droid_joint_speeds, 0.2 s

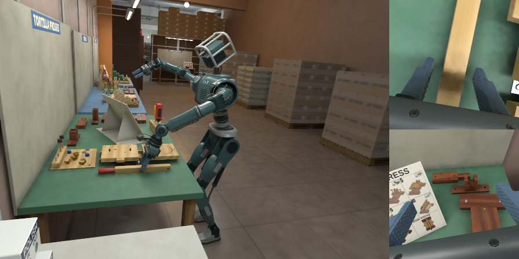R joints 135 80 -115 111 -110 53 29, 544 -398 1196, 87 1 -49, 8 -99 13, 110. L joints 92 63 -123 75 -88 35 15, 563 472 835, 44 0 -90, 1 -100 0, 54. Torso joints 396. Base. Camera 683 1632 1387, -30 -91 -29, -95 29 8

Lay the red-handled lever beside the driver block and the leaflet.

[0.00, 0.00, 0.00, 0.00, 0.00, 0.00, 0.00, 0.00, -0.18, -0.14, 0.05, -0.23, 0.13, -0.10, -0.11, 0.51, 0.000, 0.000, 0.000, 0.00]
